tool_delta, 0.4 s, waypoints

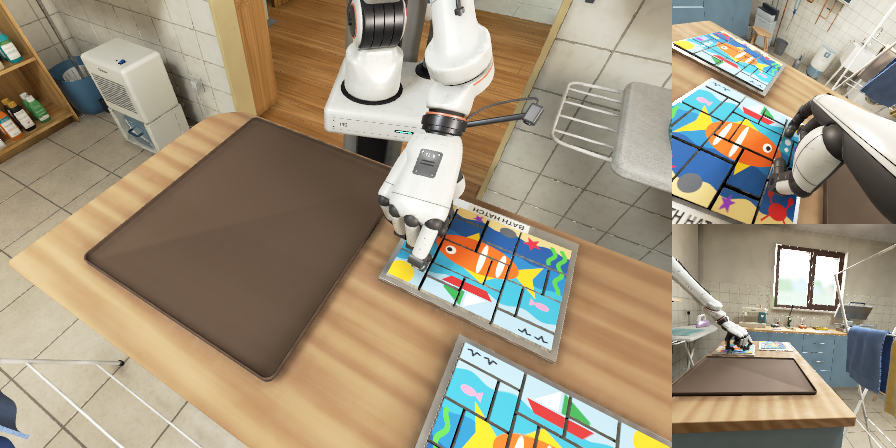R 163 508 356, 15 98 -9, -53 0 -85, 27, tips 24 33 156, 24 100 157, 9 64 89, -15 61 79, -31 60 72. Base. Camera 526, 0 78 63, 100 0 0

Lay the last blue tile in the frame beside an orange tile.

R500500501500500500502t497499504i500502500m500499500r500500500l501500500 B500500500
